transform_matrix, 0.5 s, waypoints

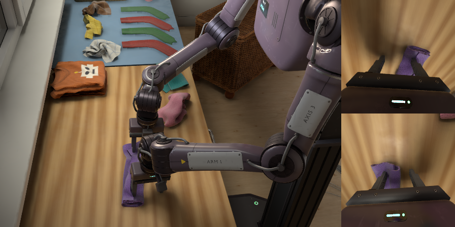R 441 -97 778, 8 0 -100, -100 0 -8, 63. L 447 86 781, 9 -9 -99, 99 11 8, 74. Base. Camera 502 819 1717, -12 -75 -65, -99 14 3
right matrix: 0.002 -0.997 0.077 0.441 -1.000 -0.001 0.003 -0.097 -0.003 -0.078 -0.997 0.778; gripper: 0.063
left matrix: -0.101 0.991 0.092 0.447 0.990 0.110 -0.093 0.086 -0.102 0.081 -0.991 0.781; gripper: 0.074
base: 0.000 0.000 0.000

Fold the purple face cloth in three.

right matrix: 0.003 -0.998 0.068 0.440 -1.000 -0.003 0.002 -0.098 -0.002 -0.068 -0.998 0.776
left matrix: -0.096 0.992 0.082 0.427 0.971 0.111 -0.210 0.087 -0.217 0.060 -0.974 0.779
